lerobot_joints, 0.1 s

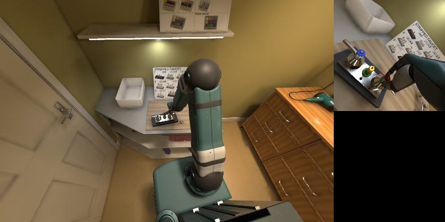R joints 0 31 127 -16 -4, 547 12 109, 1 -5 -100, 100 6 1, 6, tips 14 31 125, 16 62 125, 6 43 72. Torso joints 655. Base. Head -12 52. Camera 14 157 821, 61 -13 -78, -21 -98 0
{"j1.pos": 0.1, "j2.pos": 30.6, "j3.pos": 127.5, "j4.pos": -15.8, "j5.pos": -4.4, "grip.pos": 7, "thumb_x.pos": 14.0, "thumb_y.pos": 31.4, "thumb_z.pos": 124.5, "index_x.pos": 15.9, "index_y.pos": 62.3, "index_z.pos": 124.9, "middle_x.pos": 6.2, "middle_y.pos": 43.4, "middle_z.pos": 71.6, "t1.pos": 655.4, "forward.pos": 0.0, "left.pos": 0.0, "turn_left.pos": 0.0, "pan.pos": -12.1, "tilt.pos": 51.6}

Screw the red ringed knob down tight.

{"j1.pos": 1.9, "j2.pos": 31.3, "j3.pos": 130.3, "j4.pos": -21.7, "j5.pos": 23.3, "grip.pos": 0, "thumb_x.pos": 17.0, "thumb_y.pos": 43.3, "thumb_z.pos": 121.5, "index_x.pos": 16.9, "index_y.pos": 54.3, "index_z.pos": 122.9, "middle_x.pos": 6.2, "middle_y.pos": 43.4, "middle_z.pos": 68.6, "t1.pos": 655.4, "forward.pos": 0.0, "left.pos": 0.0, "turn_left.pos": 0.0, "pan.pos": -12.1, "tilt.pos": 51.6}
